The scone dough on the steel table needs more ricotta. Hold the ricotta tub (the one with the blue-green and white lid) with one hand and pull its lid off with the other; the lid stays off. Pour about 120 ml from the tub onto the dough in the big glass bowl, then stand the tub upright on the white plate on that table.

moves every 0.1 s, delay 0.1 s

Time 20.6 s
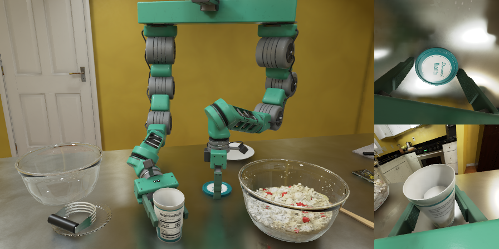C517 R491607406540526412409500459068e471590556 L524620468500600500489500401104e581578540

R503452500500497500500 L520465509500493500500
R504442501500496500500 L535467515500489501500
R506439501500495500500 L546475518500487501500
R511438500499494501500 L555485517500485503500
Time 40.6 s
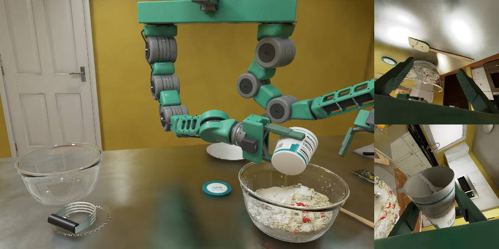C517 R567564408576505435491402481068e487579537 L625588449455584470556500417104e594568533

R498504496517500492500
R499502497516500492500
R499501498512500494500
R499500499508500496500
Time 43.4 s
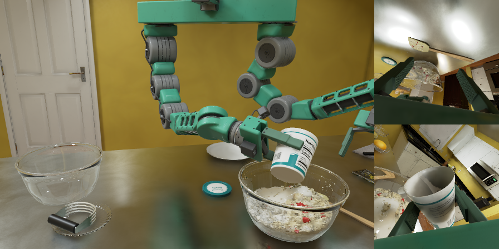C517 R566566406577514438477415453068e487575534 L625588449455584470556500417104e594568533

hold
hold
hold
hold
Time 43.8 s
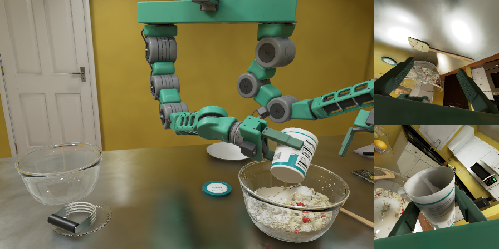C517 R566566406577514438477415453068e487575534 L625588449455584470556500417104e594568533

hold
hold
hold
hold
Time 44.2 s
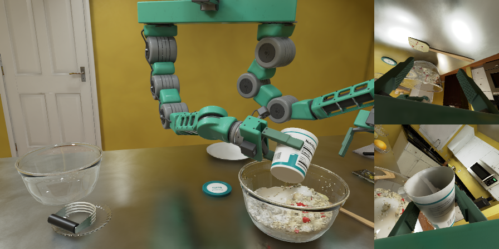C517 R566566406577514438477415453068e487575534 L625588449455584470556500417104e594568533

hold
hold
hold
hold
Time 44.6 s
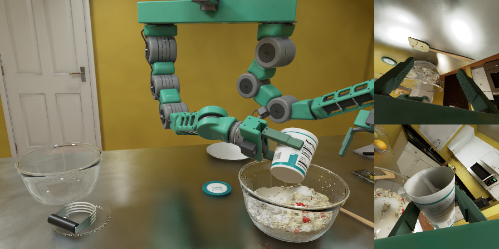C517 R566566406577514438477415453068e487575534 L625588449455584470556500417104e594568533

hold
hold
hold
hold
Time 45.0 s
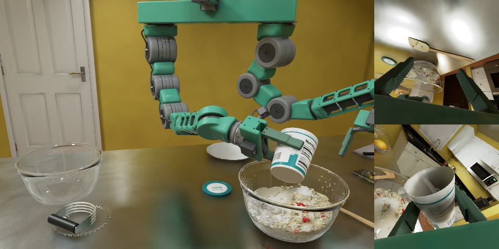C517 R566566406577514438477415453068e487575534 L625588449455584470556500417104e594568533

hold
hold
hold
hold
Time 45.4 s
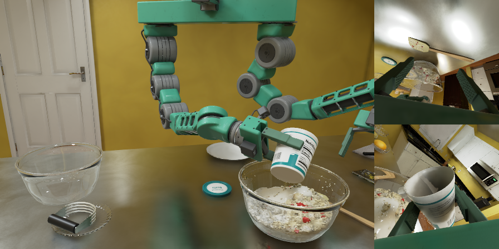C517 R566566406577514438477415453068e487575534 L625588449455584470556500417104e594568533

hold
hold
hold
hold
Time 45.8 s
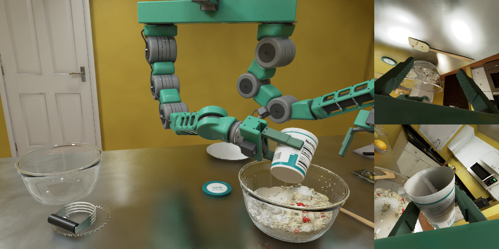C517 R566566406577514438477415453068e487575534 L625588449455584470556500417104e594568533

hold
hold
R500500500503500499500
R501501500506500497500
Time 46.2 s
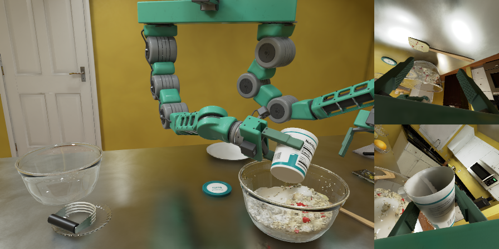C517 R566566406577514438477415453068e487575534 L625588449455584470556500417104e594568533

R501502500510499495500e500499497
R501503501514499493500
R501503501518499492500
R502503502520499491500
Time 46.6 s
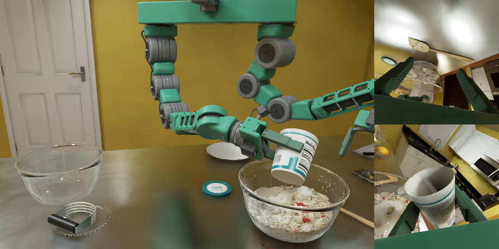C517 R566566406578516440473423443068e487575532 L625588449455584470556500417104e594569533

R502502503520499491500
R502503504519498491500
R501502509519498491500
R501502516519497491500
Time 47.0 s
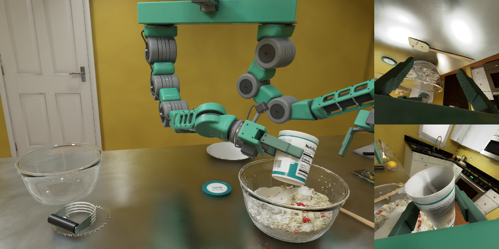C517 R567568408582522446466444425068e487572530 L625588449455584470556500417104e594569533

R500501532518495491500
R499500547517493492500
R498498559515492493500
R498497565513491493500
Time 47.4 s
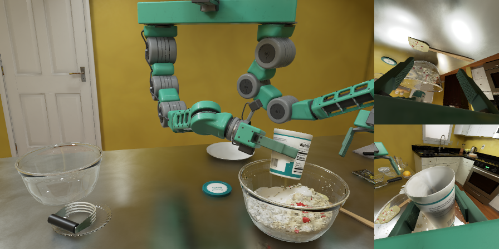C517 R567568418587524457465468412068e486574534 L625587449455584470556500417104e594569533

R499498568512490493500
R498499568511489494500
R497500568510489495500
R496502568509490496500
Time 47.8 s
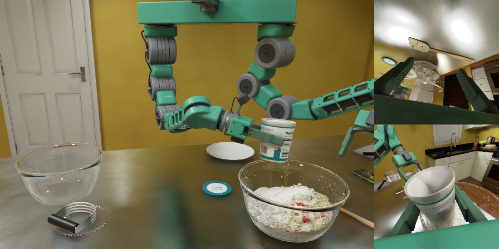C517 R566567443593522471474486405068e481581548 L625588449455584470556500417104e594569533

R495506568508490496500
R495510567506490497500
R494513565503489498500
R493515565502489499500
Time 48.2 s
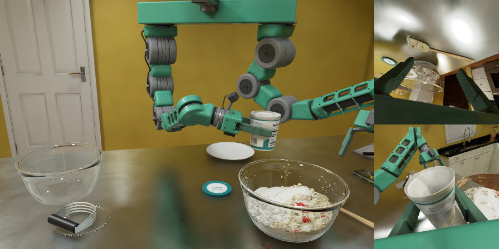C517 R564569468597520485485498401068e477586564 L625588449455584470556500417104e594569533

R491518565501489499500
R491520565500490499500
R491520564500490499500
R491520564500490500500
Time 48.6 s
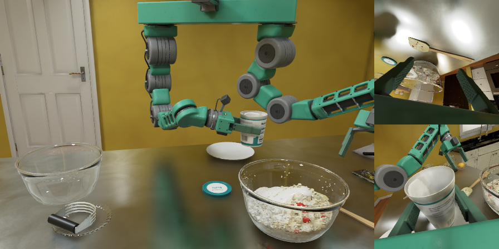C517 R561576493598519498498500400068e471588581 L625588449455584470556500417104e594569533

R491520563500490500500
R491521562500490500500
R492522560500490500500
R492522557499491500500
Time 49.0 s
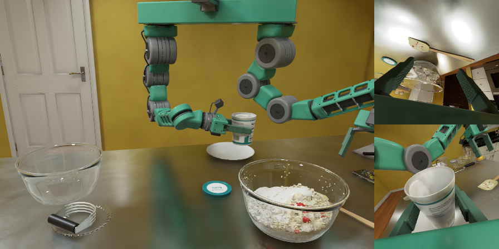C517 R557583517598519510510500400068e465586599 L625588449455584470556500417104e594569533

R493522553499492499500
R494522549500492499500
R496518538500494500500
R497512526500496500500
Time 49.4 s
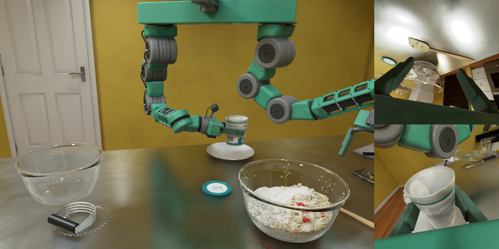C517 R554592537596519520520500402068e459581612 L625588449455584470556500417104e594569533

R498506513
R499502504500499500500
R500500500
hold
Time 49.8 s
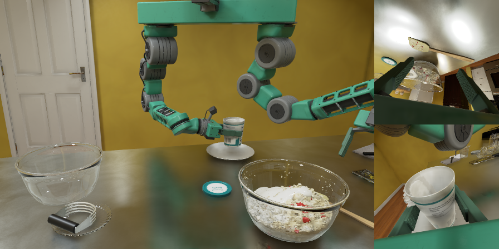C517 R553595544595519523524500403068e456579616 L625588449455584470556500417104e594569533

hold
hold
hold
hold
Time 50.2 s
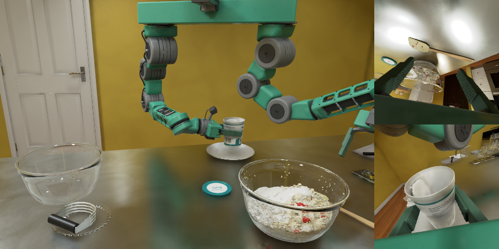C517 R553595544595520524524500403068e457579616 L625588449455584470556500417104e594569533

hold
hold
hold
hold
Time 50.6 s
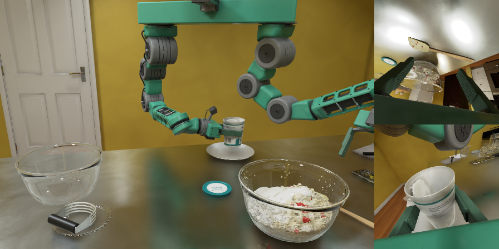C517 R553595544595520524524500403068e457579616 L625588449455584470556500417104e594569533

hold
hold
hold
hold
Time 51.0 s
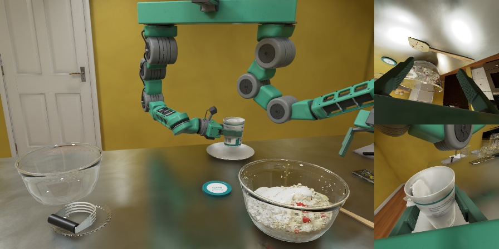C517 R553595544595520524524500403068e457579616 L625588449455584470556500417104e594569533

hold
hold
hold
hold
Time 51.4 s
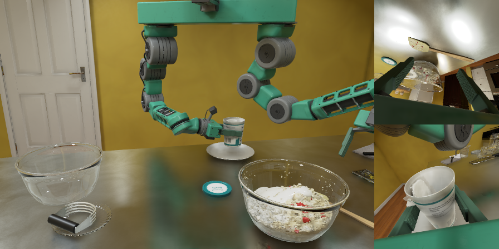C517 R553595544595520524524500403068e457579616 L625588449455584470556500417104e594569533

hold
hold
hold
hold
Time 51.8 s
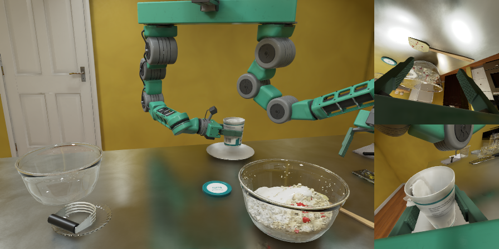C517 R553595544595520524524500403068e457579616 L625588449455584470556500417104e594569533

hold
hold
hold
hold
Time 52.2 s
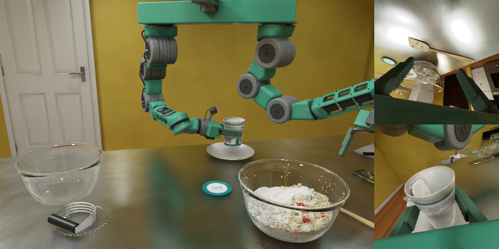C517 R553595544595520524524500403068e457579616 L625588449455584470556500417104e594569533

hold
hold
hold
hold
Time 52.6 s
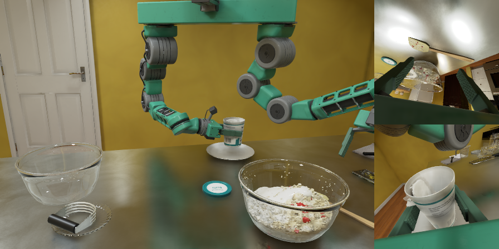C517 R553595544595520524524500403068e457579616 L625588449455584470556500417104e594569533

hold
hold
hold
hold
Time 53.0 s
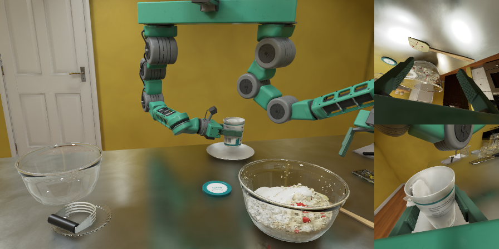C517 R553595544595520524524500403068e457579616 L625588449455584470556500417104e594569533

hold
hold
hold
hold
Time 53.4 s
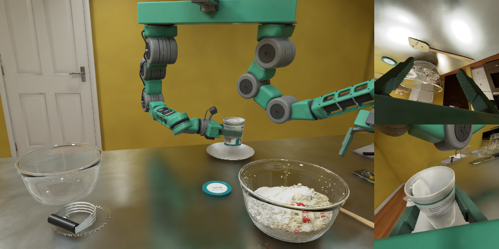C517 R553595544595520524524500403068e457579616 L625588449455584470556500417104e594569533

hold
hold
hold
hold
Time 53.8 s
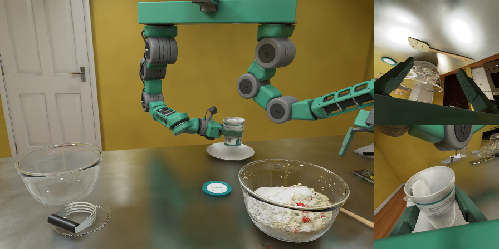C517 R553595544595520524524500403068e457579616 L625588449455584470556500417104e594569533

hold
hold
hold
hold
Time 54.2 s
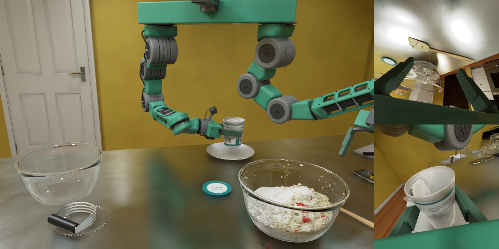C517 R553595544595520524524500403068e457579616 L625588449455584470556500417104e594569533

R499504500
R498509501
R497517501
R496521501
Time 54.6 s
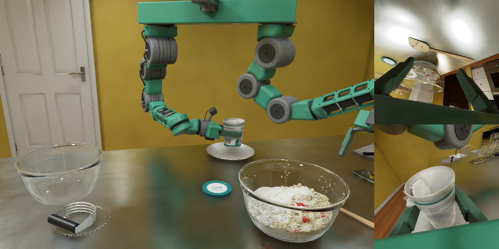C517 R553596544595519524524500403068e457579616 L625588449455584470556500417104e594569533

R496520501
R497515500
R499509500
R500506500e500506499 Le500499500
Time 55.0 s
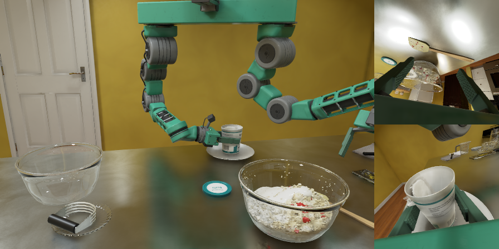C517 R552604544595519524524500403068e457580617 L625588449455584470556500417104e594569533

R500503500
L500500500
hold
hold
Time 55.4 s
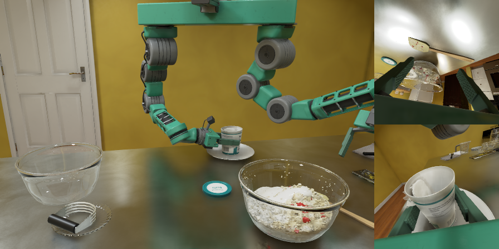C517 R552605544595519524524499403068e458581617 L625587449455584470556500417104e594568533

hold
hold
hold
hold
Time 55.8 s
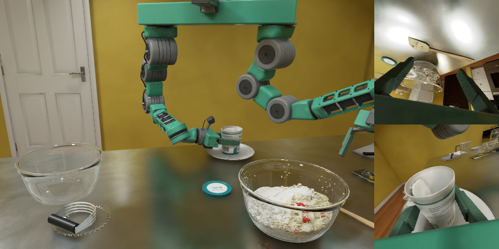C517 R552605544595519524524499403068e458581617 L625587449455584470556500417104e594568533

hold
hold
hold
hold
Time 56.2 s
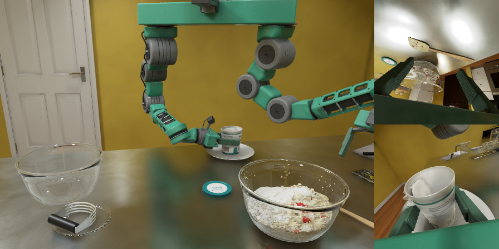C517 R552605544595519524524499403068e458581617 L625587449455584470556500417104e594568533

hold
hold
hold
hold
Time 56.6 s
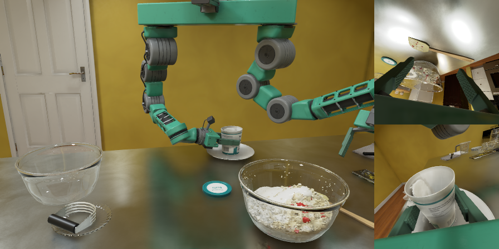C517 R552605544595519524524499403068e458581617 L625587449455584470556500417104e594568533

R500502500500500501536
hold
hold
hold
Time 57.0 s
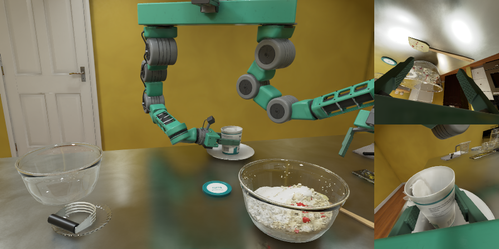C517 R552605544595519524524500403069e458581617 L625587449455584470556500417104e594568533

hold
hold
hold
hold
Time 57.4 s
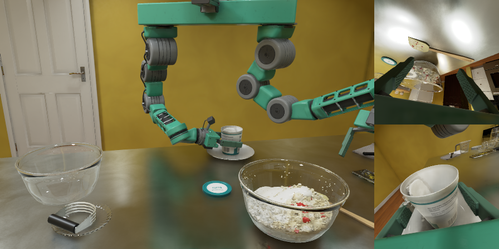C517 R552605544595519524524500403102e457581617 L625587449455584470556500417104e594568533

hold
hold
hold
hold
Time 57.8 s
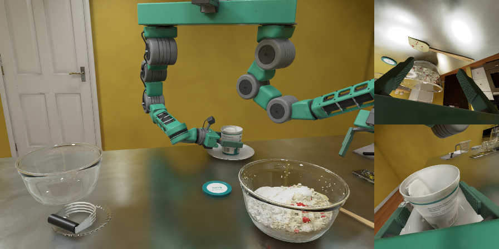C517 R552605544595519524524500403104e457581617 L625587449455584470556500417104e594568533

hold
hold
hold
hold
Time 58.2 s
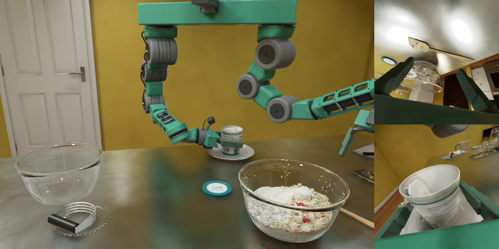C517 R552605544595519524524500403104e457581617 L625587449455584470556500417104e594568533

R496498499e503494501
R489496498e507493503
R479491495e514496507
R472487493e520502508
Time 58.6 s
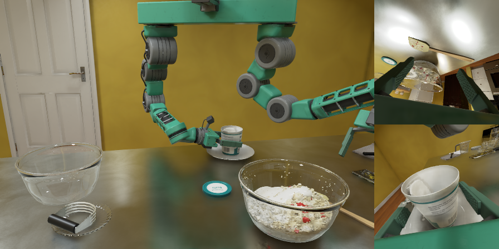C517 R550604544595519524524499403104e459580617 L625587449455584470556500417104e594568533

R469477492
R470468492
R475463494
R481462495
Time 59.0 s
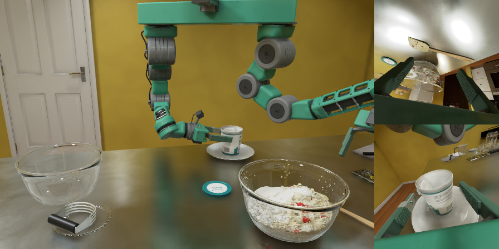C517 R539597541595519523524500403104e467580620 L625587449455584470556500417104e594568533

R488470497
R492479498
R496491500
hold
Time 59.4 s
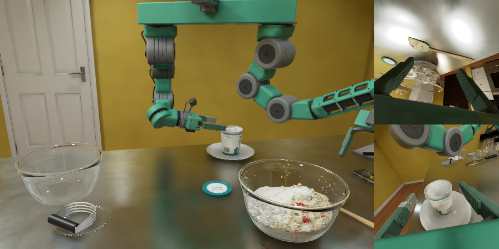C517 R533585540595520523524500403104e471578619 L625587449455584470556500417104e594568533

hold
hold
hold
hold
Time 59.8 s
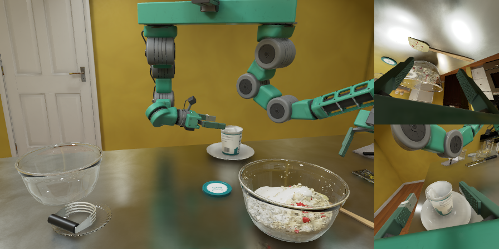C517 R533584540595519524524500403104e471578619 L625587449455584470556500417104e594568533

hold
hold
hold
hold
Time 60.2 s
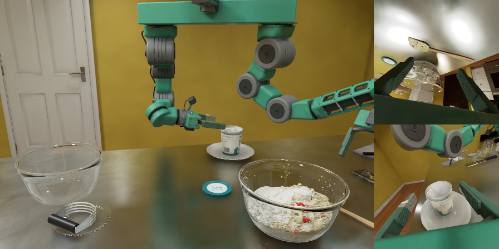C517 R533584540595519524524500403104e471578619 L625587449455584470556500417104e594568533

hold
hold
hold
hold
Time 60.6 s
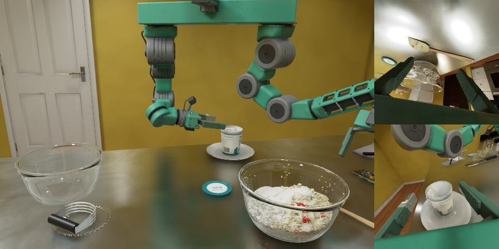C517 R533584540595519524524500403104e471578619 L625587449455584470556500417104e594568533

hold
hold
hold
hold
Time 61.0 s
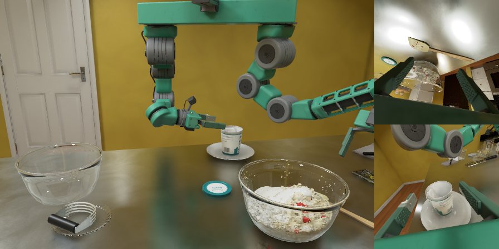C517 R533584540595519524524500403104e471578619 L625587449455584470556500417104e594568533

hold
hold
hold
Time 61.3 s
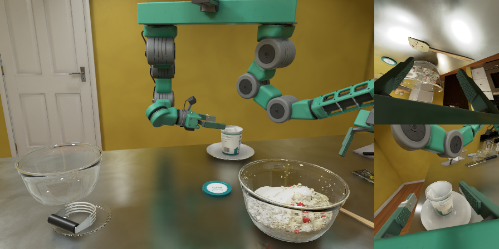C517 R533584540595519524524500403104e471578619 L625587449455584470556500417104e594568533

hold
hold
hold
hold
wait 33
done
